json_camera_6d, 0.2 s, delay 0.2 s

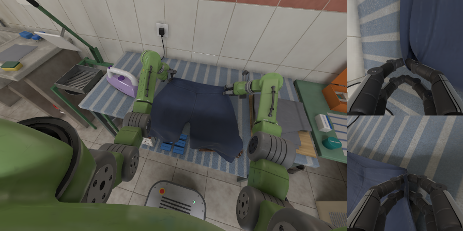R 316 -146 781, -37 -5 93, 93 3 38, 0, tips 17 -4 148, 18 12 147, -18 7 148, -18 -9 148. L -31 -246 842, 30 5 95, -25 97 3, 0, tips 19 7 147, 18 -7 148, -18 -4 147, -18 5 147. Base. Camera 1443, 0 -55 -83
{"right": {"position": [0.316, -0.146, 0.781], "rotation": [0.051, -0.998, -0.032, 0.926, 0.035, 0.377], "gripper": 0.000, "thumb": [0.017, -0.004, 0.148], "index": [0.018, 0.012, 0.147], "middle": [-0.018, 0.007, 0.148], "ring": [-0.018, -0.009, 0.148]}, "left": {"position": [-0.031, -0.246, 0.842], "rotation": [0.921, 0.246, -0.303, -0.249, 0.968, 0.028], "gripper": 0.000, "thumb": [0.019, 0.007, 0.147], "index": [0.018, -0.007, 0.148], "middle": [-0.018, -0.004, 0.147], "ring": [-0.018, 0.005, 0.147]}, "base": [0.000, 0.000, 0.000]}

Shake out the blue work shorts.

{"right": {"position": [0.316, -0.146, 0.782], "rotation": [0.052, -0.998, -0.032, 0.926, 0.036, 0.376], "gripper": 0.000, "thumb": [0.018, 0.029, 0.125], "index": [0.018, -0.033, 0.116], "middle": [-0.018, -0.038, 0.113], "ring": [-0.018, 0.036, 0.114]}, "left": {"position": [-0.031, -0.246, 0.842], "rotation": [0.921, 0.245, -0.302, -0.248, 0.968, 0.029], "gripper": 0.000, "thumb": [0.018, -0.027, 0.125], "index": [0.018, 0.039, 0.112], "middle": [-0.018, 0.039, 0.113], "ring": [-0.018, -0.038, 0.113]}, "base": [0.075, 0.001, -0.001]}
